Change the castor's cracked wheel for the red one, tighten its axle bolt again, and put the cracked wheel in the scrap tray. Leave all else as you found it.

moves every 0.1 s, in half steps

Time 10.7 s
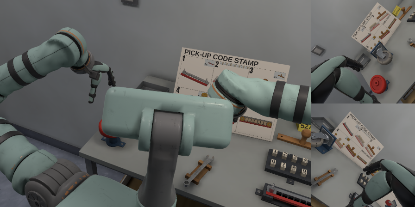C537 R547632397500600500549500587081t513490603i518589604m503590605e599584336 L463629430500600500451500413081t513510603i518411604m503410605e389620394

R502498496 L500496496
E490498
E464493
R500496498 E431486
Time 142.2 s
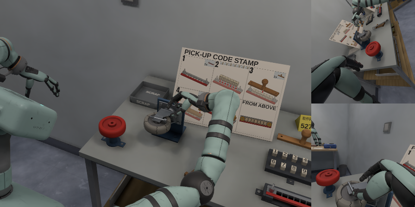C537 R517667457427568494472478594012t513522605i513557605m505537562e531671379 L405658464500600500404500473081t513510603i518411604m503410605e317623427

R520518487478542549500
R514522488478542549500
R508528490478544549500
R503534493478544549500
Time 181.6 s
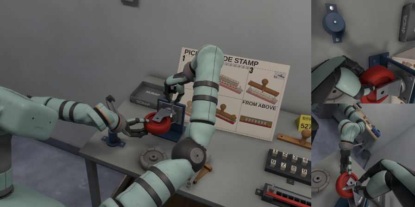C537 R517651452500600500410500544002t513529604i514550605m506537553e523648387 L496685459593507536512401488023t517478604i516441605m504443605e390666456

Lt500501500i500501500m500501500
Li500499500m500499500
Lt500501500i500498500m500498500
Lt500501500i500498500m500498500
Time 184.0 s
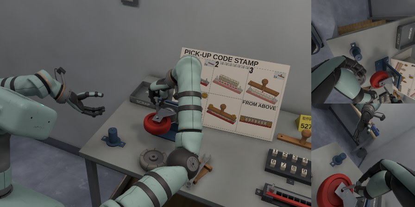C537 R505663463503599512410497544002t513529604i514550605m506537553e521661391 L453661462599500514500400500045t513489604i518432605m504432605e342659459

L406470525502522499500
L425476522502518499500
L450482515500512500500
L473488506500506500500
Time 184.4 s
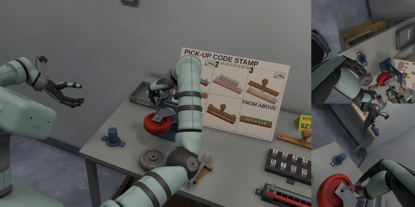C537 R505662463503599512410497544002t513529604i514550605m506537553e521661391 L436656466600500501500400500045t513489604i518432605m504432605e326659453

L489494502500504500500
hold
hold
hold
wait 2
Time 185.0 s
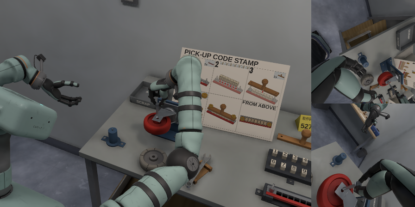C537 R505663463503599512410497544002t513529604i514550605m506537553e521661391 L435656467600500499500400500045t513489604i518432605m504432605e325659452

R502496496 L501498497
hold
L501496497
hold
hold
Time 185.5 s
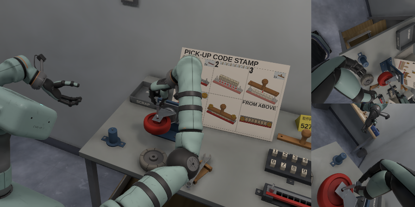C537 R505662462503599512410497544002t513529604i514550605m506537553e521661391 L435656467600500499500400500045t513489604i518432605m504432605e325659453

R501502497
R502504499503500501500
hold
hold
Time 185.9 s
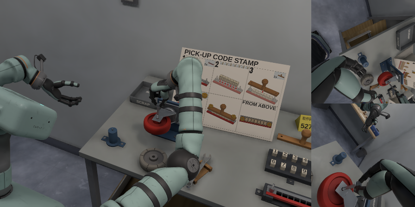C537 R506663463503599513410497544002t513529604i514550605m506537553e521662391 L435656467600500499500400500045t513489604i518432605m504432605e325659453

hold
R498498497
R498500497
R499504498
R499506498
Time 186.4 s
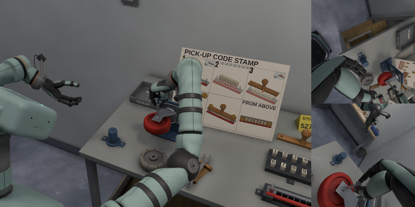C537 R505664463503599513410497544002t513529604i514550605m506537553e521663391 L435656467600500499500400500045t513489604i518432605m504432605e325659453

R498506497
R499506496
R501510497
R501514497
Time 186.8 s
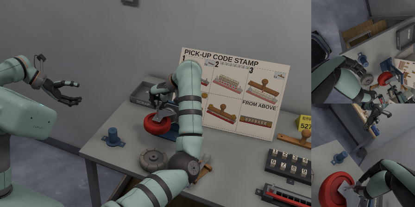C537 R505667463503599513410497544002t513529604i514550605m506537553e522665390 L435656467600500499500400500045t513489604i518432605m504432605e325659453

R498518497
R498520497
R501522497
R502520499
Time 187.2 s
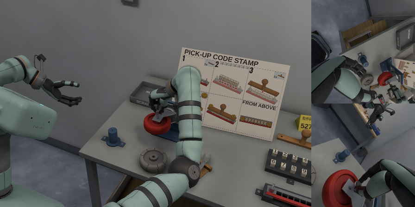C537 R505672463503599513410497544002t513529604i514550605m506537553e522669389 L435656467600500499500400500045t513489604i518432605m504432605e325659453

R501516497
R499512498
R499508498
R499506496e495514506
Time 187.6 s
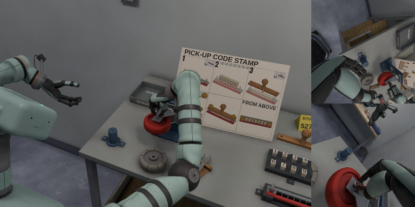C537 R505675463503599513410497544002t513529604i514550605m506537553e522671389 L435656467600500499500400500045t513489604i518432605m504432605e325659453

R499504496
R499504498
hold
hold
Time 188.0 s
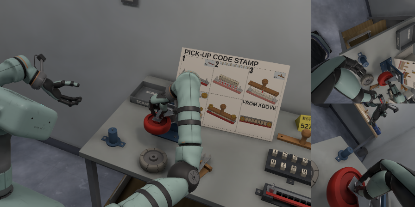C537 R505676463503599513410497544002t513529604i514550605m506537553e522673389 L435656467600500499500400500045t513489604i518432605m504432605e325659453

L501498497
hold
R499500498500502500500
R499500498500514500500
R499498498498526501500
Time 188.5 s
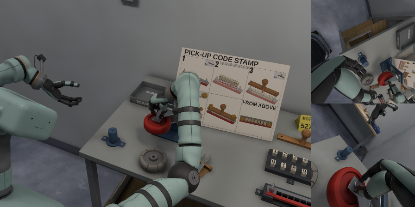C537 R505676463503599513412497548002t513529604i514550604m506537553e523674389 L435656466600500499500400500045t513489604i518432605m504432605e325659453

R499498498497532502500
R499498498497534502500
R499498498498534501500
R499498498498532501500
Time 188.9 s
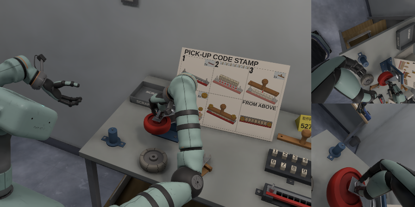C537 R505676463505599510427497568002t513529604i514550604m506537553e525675386 L435656466600500499500400500045t513489604i518432605m504432605e325659453

R499498498497532502500
R499498498497532502500
R499498498498532501500
R499496498498534501500
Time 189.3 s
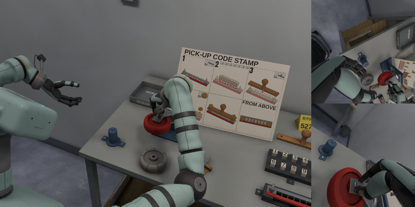C537 R505676463506600506446498584002t512529604i514550604m506537553e527675383 L435656466600500499500400500045t513489604i518432605m504432605e325659453

R499496498499532503500
R499498498499532503500
R499498498499532503500e498500501
R499496498499532503500
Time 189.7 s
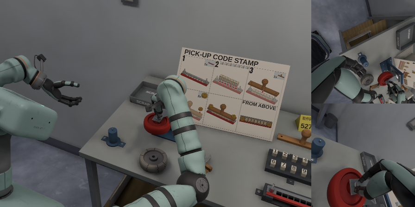C537 R505676463505600504469498595002t512529604i514550604m506537553e528674382 L435656466600500499500400500045t513489604i518432605m504432605e325659453

R499496498498532504500 L499498498
R499498498498532504500
R499498498498532501500
R499496498498532501500
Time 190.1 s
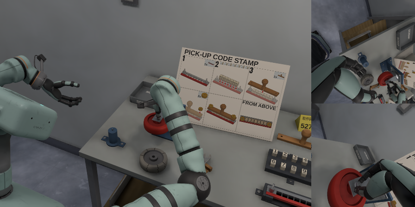C537 R505676463504600501493499600002t512529604i514550604m506537553e529671381 L435656466600500499500400500045t513489604i518432605m504432605e325659453

R499496498499532503500
R499496498502534503500
R501498497501532502500
R499496498499532503500
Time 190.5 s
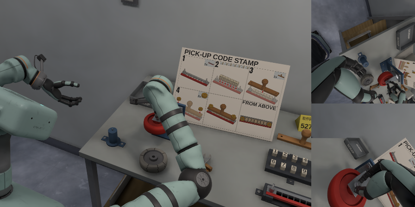C537 R505676463502600500518499598002t512529604i514550604m506537553e529668381 L435656466600500499500400500045t513489604i518432605m504432605e325659453

R499496498499532503500
R499498498499532503500
R499496498501532502500e490492514
R499496498500532500500
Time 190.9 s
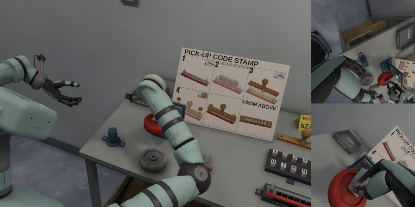C537 R505676463500600500542500591002t512529604i514550604m506537553e528665383 L435656466600500499500400500045t513489604i518432605m504432605e325659453

R499496498500532500500
R499498498500534500500
R499496498500534500500
R499496498500532500500
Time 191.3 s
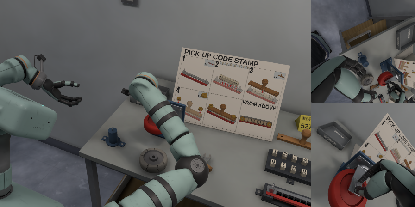C537 R505676463500600500564500577002t512529604i514550604m506537553e526660385 L435656466600500499500400500045t513489604i518432605m504432605e325659453

R499496498500532500500
R501496497500532500500
R499496498500532500500
R499496498500532500500
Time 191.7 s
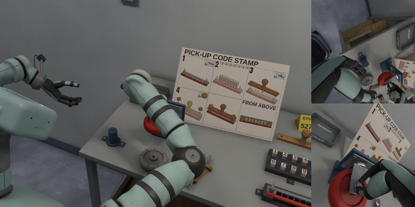C537 R505676463500600500581500559002t512529604i514550604m506537553e524655387 L435656467600500499500400500045t513489604i518432605m504432605e325659453

R501496497500532500500
R499496498500532500500
R499496498500532500500
R499496498500534500500e476464514
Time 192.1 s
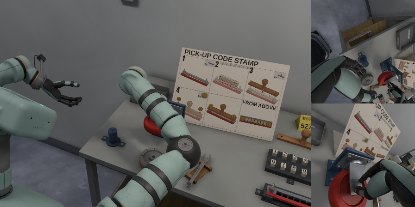C537 R505676463500600500593500537002t512529604i514550604m506537553e520648390 L435656467600500499500400500045t513489604i518432605m504432605e325659453

R499496498500534500500e473460514
R499496498500532500500e472462512
R499496498500532500500e467460512
R501498497500532500500
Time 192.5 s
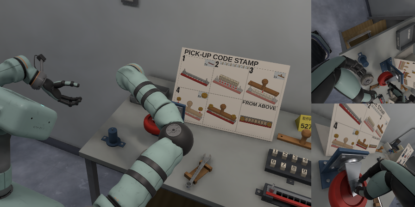C537 R505676463500600500599500512002t511529604i514550604m506537553e514638392 L435656467600500499500400500045t513489604i518432605m504432605e325659453

R499498498500532500500e465468516
R499496498500532500500
R499496498500532500500e460476515
R501498497500532500500e456476518
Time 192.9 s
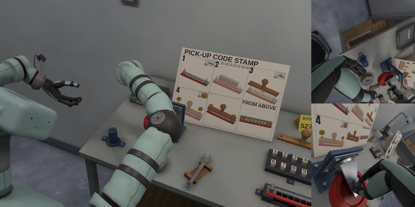C537 R505676463500600500599500487002t511529604i514550604m506537553e506631395 L435656467600500499500400500045t513489604i518432605m504432605e325659453

R499498496500532500500e455480519
R501498497500530500500
R501498497502518499500
R501498497
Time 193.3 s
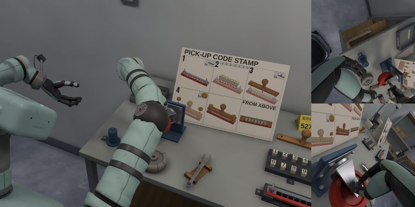C537 R505676463500600500594500467002t511529604i514550604m506537553e498627397 L435656467600500499500400500045t513489604i518432605m504432605e325659453

R501496497500500500500
hold
hold
R501498497500498500500t503508498i501494498e492500506
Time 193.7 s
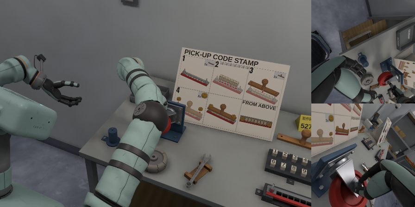C537 R505676463500600500595500467002t511529604i514550604m506537553e498626397 L435656467600500499500400500045t513489604i518432605m504432605e325659453

R501498497500488500500t501503499i500498499e498494497
R501498497500450500500t500499500i500501500
R501498497500414500500t500498500i500501500
R502498496501398502500t500498500i500501500
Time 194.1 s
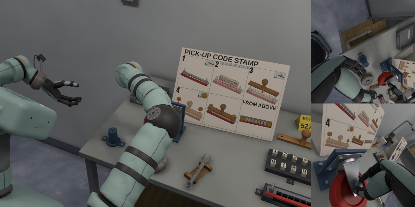C537 R505676463500600499599500513005t512527604i513553605m506537553e506625391 L435656467600500499500400500045t513489604i518432605m504432605e325659453

R502498496501394502500t500498500i500501500
R501496497501394502500
R501496497501394502500
R501498497501394502500t501498500m500499503
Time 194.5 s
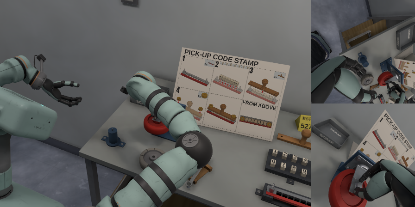C537 R505676463500600499559500581007t511526604i513553605m506537553e524635379 L435656467600500499500400500045t513489604i518432605m504432605e325659453

R502498496501394502500i500501500m500499506
R502498496499394503500t501498500m500499506
R501498497499394503500i499501500
R502498499501394502500
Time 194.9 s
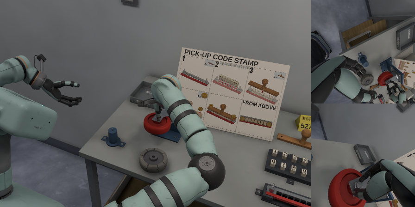C537 R505676463501600499482501598009t512524604i513554605m506536559e533646372 L435656466600500499500400500045t513489604i518432605m504432605e325659453

R500500500499394503500m500500502
R499500498499394503500
R499498498499394503500i500501500
R496496498498392501500m499501501
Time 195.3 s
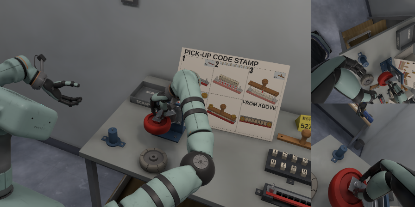C537 R506676463500600500416500555009t513524604i513555605m506536561e529654381 L435656467600500500500400500045t513489604i518432605m504432605e325659453

R496498498500400500500e423506593
R496498498500438500500m500501501
hold
R498498494499496498500m500500501
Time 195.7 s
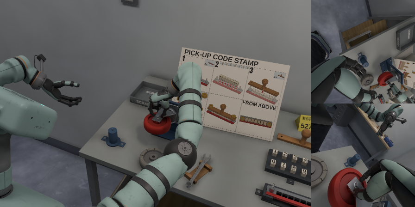C537 R505676463500600501402500520010t513524604i513556605m505537562e519654392 L435656467600500499500400500045t513489604i518432605m504432605e325659453

hold
hold
hold
hold
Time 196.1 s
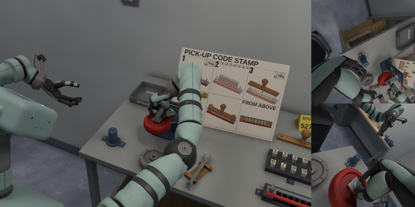C537 R505676463500600500402500519010t513524604i513556605m505536562e519654393 L435656467600500499500400500045t513489604i518432605m504432605e325659453

Rt500504500i500497500
hold
Ri500497500
Rt500503500i500497500
Rt500503500i500497500
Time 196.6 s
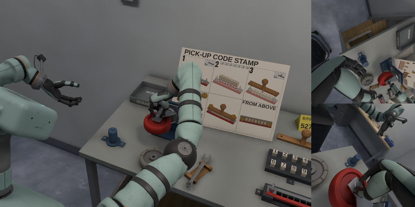C537 R505676463500600500402500519004t513528604i513552605m505536562e519654393 L435656467600500499500400500045t513489604i518432605m504432605e325659453

Ri500496500
Ri500498499
Rt501506498i501495498m500500498
Rt501510497i501491497m500500497
hold
R498498497500524500500t501510497m500500497e513522491
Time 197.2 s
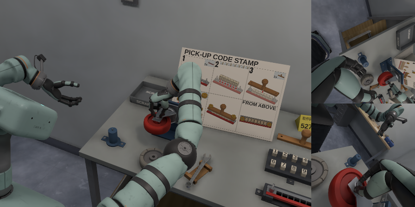C537 R505676463501600500402501522002t513529604i513550605m505537560e519654393 L435656467600500499500400500045t513489604i518432605m504432605e325659453

R498498497500568500500i502491497
R501496497500598500500m500500497
R502496496501608502500
R499498496501608502500
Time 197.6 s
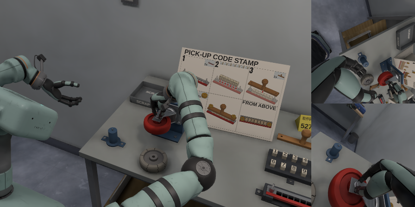C537 R505676463501600499442501581002t512529604i514550605m505537557e530658380 L435656466600500499500400500045t513489604i518432605m504432605e325659453

R498498497503608501500m500500498e522482461
R499498498503608501500
R499498498501608502500
R499498498500606500500t504510497m500500498
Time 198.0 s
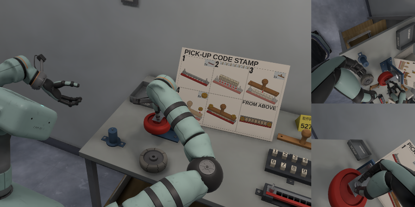C537 R505676463499600499519501598002t511529604i514550605m505537555e532651374 L435656466600500499500400500045t513489604i518432605m504432605e325659453

R499498498502606499500
R497498499502608499500
R499498498499608498500m500501499
R497498499499608498500e427436559
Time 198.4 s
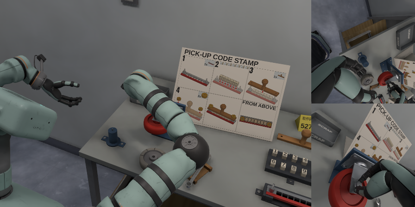C537 R505677463499600500585501553002t512529604i514550605m505537553e524640383 L435656466600500499500400500045t513489604i518432605m504432605e325659453

R497498499499608498500
R499498498499608498500
R499500498498608497500e386458563
R500498500499584498500e397468548
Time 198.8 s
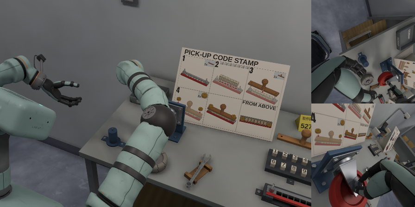C537 R505677463499600499597500477002t512530604i514550605m505538553e503627395 L435656466600500499500400500045t513489604i518432605m504432605e325659453

R500496500502540499500
R501496497502510499500t505510497i500492498
hold
hold
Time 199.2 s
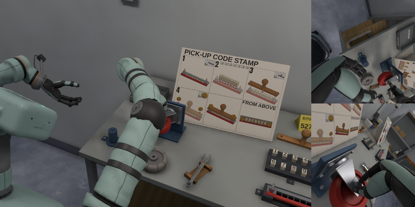C537 R505676463500600500594500467002t513530604i513551605m505538553e497625397 L435656466600500499500400500045t513489604i518432605m504432605e325659453

R501498497500498500500t502505499i501496499
R502498499500488500500t499500500i501500500
R502498499498450501500t499499500i501501500
R502498496498414501500t499498500i500501500
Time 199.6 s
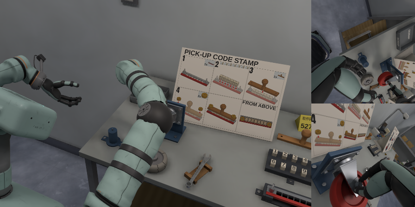C537 R505676463500600499600500493004t512528604i514553605m505538553e501625394 L435656467600499499499400500045t513489604i518432605m504432605e325659453

R501498494501398502500t499498500i500502500
R501496494501394502500t500498500
R502496496501394502500t500498499i500502499
R501498497501394502500t500497500i500501500m500500501
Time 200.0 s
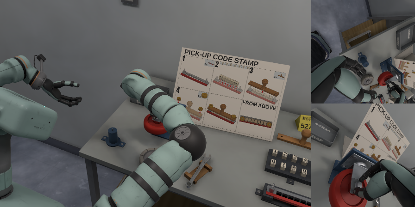C537 R505676463500600499574501567008t512526604i514554605m505538553e521632382 L435656466600500499500400500045t513489604i518432605m504432605e325659453

R501498497501394502500m500499505
R501498497501394502500i499500500m500498506
R501498497501394502500m500499506
R502498499501394502500t501499500m500500504
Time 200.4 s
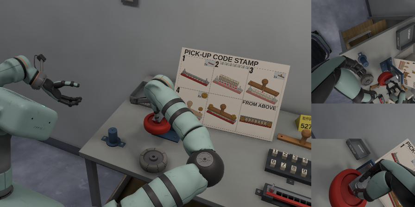C537 R505676463501600499503501600009t512524605i513555605m505536559e532643372 L435656466600500499500400500045t513489604i518432605m504432605e325659453

R503498498501394502500m500501503
R502498499499394503500m500500502
R499498498499394503500m500500502
R497500499499394503500
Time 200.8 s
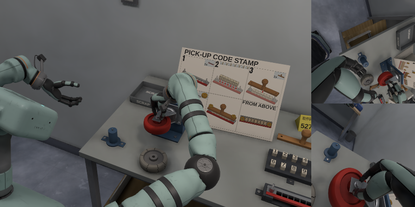C537 R506676463501600500430501571010t513523604i513555605m505536562e531652377 L435656467600500500500400500045t513489604i518432605m504432605e325659453

R497498499498394501500
R496496498500402500500e425506592
R496496498500438500500
hold
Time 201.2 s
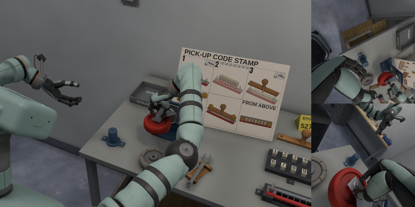C537 R505676463500600501402500521010t513523604i513555605m505536562e520654392 L435656467600500499500400500045t513489604i518432605m504432605e325659453

R497500495
R498498494500500500500
hold
Rt500503500i500498500
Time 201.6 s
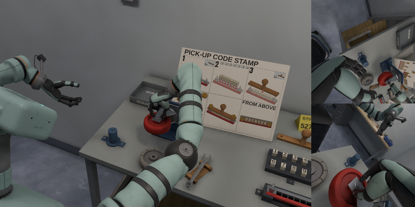C537 R505676463500600501402500521010t513523604i513555605m505536562e519654392 L435656467600500499500400500045t513489604i518432605m504432605e325659453

Rt500505500i500496500
Rt500505500
Rt500505500i501496500
Rt500501500i500499500
Rt501505498i501496498m500500499
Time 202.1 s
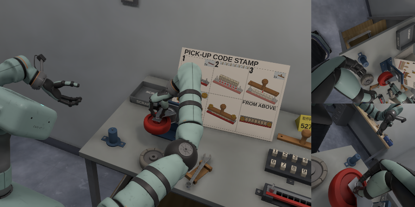C537 R505676463500600500402500521004t513528605i513552605m505536563e519654392 L435656467600500499500400500045t513489604i518432605m504432605e325659453

R499498498500508500500t501507497i501493497m500500497
R499498498500546500500t501508497i501492497e529528478
R499498496500586500500t500509497i501492498m500500497
R501496494500602500500t501510497m500500497
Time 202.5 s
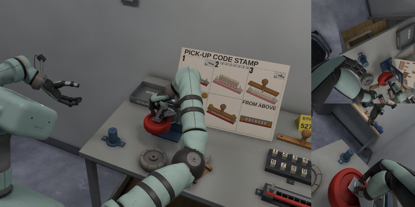C537 R505677463501600500415501553002t512528604i513550604m506536560e526658385 L435656467600500499500400500045t513489604i518432605m504432605e325659453

R499496496500606500500
R499498496501606502500i501492497m500500497
R499498498503606501500
R499498498502606499500
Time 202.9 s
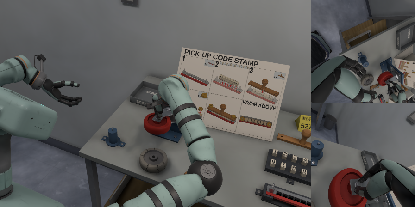C537 R505677463500600499480501598002t512529604i513550604m506537556e533654374 L435656466600500499500400500045t513489604i518432605m504432605e325659453

R498496497500606500500m500500498
R499498498500608500500
R499498498502608499500
R499496498501608497500t503509498m500501498
